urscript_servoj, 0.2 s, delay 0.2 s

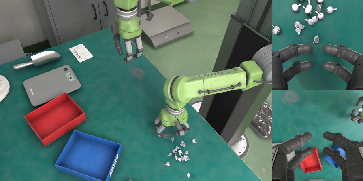R joints -13 -25 88 55 107 162 31, 454 -110 279, 0 0 -100, 0 100 0, 22, tips 18 -19 147, 18 19 146, -18 19 147, -18 -19 147. L joints -16 -21 37 74 144 110 -39, 396 105 22, 0 0 -100, 94 -34 0, 18, tips 18 17 131, 18 -17 131, -18 -17 131, -18 17 130. Torso joints 780. Camera 751 452 834, -33 -56 -76, -86 50 0
servoj([-0.2310, -0.4399, 1.5424, 0.9549, 1.8750, 2.8304, 0.5349]) # right
rq_move(211) # right
set_thumb([0.018, -0.019, 0.147]) # right
set_index([0.018, 0.019, 0.146]) # right
set_middle([-0.018, 0.019, 0.147]) # right
set_ring([-0.018, -0.019, 0.147]) # right
servoj([-0.2869, -0.3613, 0.6511, 1.2895, 2.5195, 1.9236, -0.6857]) # left
rq_move(220) # left
set_thumb([0.018, 0.017, 0.131]) # left
set_index([0.018, -0.017, 0.131]) # left
set_middle([-0.018, -0.017, 0.131]) # left
set_ring([-0.018, 0.017, 0.130]) # left
set_torso([0.780])

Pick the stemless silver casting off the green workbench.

servoj([-0.2321, -0.4460, 1.5475, 0.9565, 1.8731, 2.8324, 0.5340]) # right
set_thumb([0.018, -0.019, 0.146]) # right
set_index([0.018, 0.019, 0.147]) # right
set_middle([-0.018, 0.020, 0.147]) # right
set_ring([-0.018, -0.020, 0.147]) # right
servoj([-0.2911, -0.3625, 0.6483, 1.2906, 2.5216, 1.9195, -0.6797]) # left
rq_move(219) # left
set_ring([-0.018, 0.016, 0.130]) # left
